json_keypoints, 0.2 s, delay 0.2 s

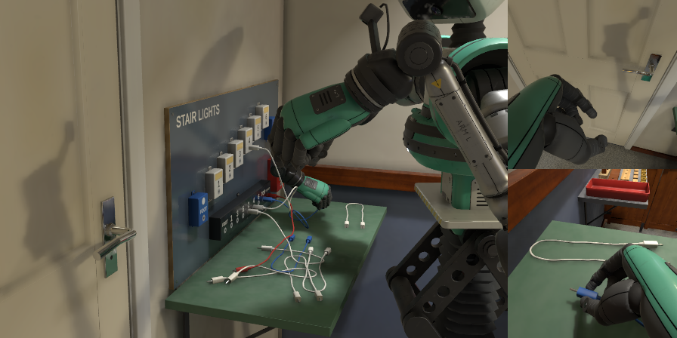R 250 -671 832, -18 -56 -81, -95 31 0, 0, tips 15 37 124, 16 59 125, 7 44 67, -10 41 58, -21 40 53. L 338 422 1219, 15 -56 -81, -96 -27 1, 14, tips 15 -26 124, 15 -67 125, 6 -43 74, -10 -41 66, -21 -39 60. Base. Camera 342 1215 1389, 7 -97 -23, -100 -7 1
{"right": {"points": [272.0, -604.1, 929.4, 259.4, -674.5, 832.4, 240.3, -668.1, 832.4], "thumb": [15.2, 36.6, 124.0], "index": [15.7, 59.2, 124.8], "middle": [6.6, 44.3, 66.7], "ring": [-9.6, 40.7, 58.5], "little": [-21.2, 39.6, 53.3]}, "left": {"points": [320.2, 489.3, 1316.1, 321.8, 417.1, 1218.8, 354.8, 426.4, 1218.5], "thumb": [14.7, -26.1, 124.2], "index": [15.0, -67.2, 125.4], "middle": [6.0, -43.4, 74.4], "ring": [-9.6, -40.5, 66.2], "little": [-21.4, -39.1, 59.7]}, "base": [0.0, 0.0, 0.000]}

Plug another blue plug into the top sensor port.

{"right": {"points": [252.2, -596.1, 1028.3, 270.9, -667.9, 933.4, 250.6, -666.1, 930.3], "thumb": [17.4, 45.2, 121.6], "index": [17.5, 50.5, 122.5], "middle": [6.7, 45.3, 63.3], "ring": [-10.6, 41.9, 57.1], "little": [-21.3, 41.0, 51.6]}, "left": {"points": [319.5, 490.0, 1316.0, 321.1, 417.7, 1218.7, 354.3, 427.1, 1218.4], "thumb": [14.4, -26.7, 124.5], "index": [14.7, -67.7, 125.5], "middle": [5.8, -43.4, 74.4], "ring": [-9.7, -40.8, 66.3], "little": [-21.1, -39.1, 59.0]}, "base": [0.1, 0.0, 0.000]}
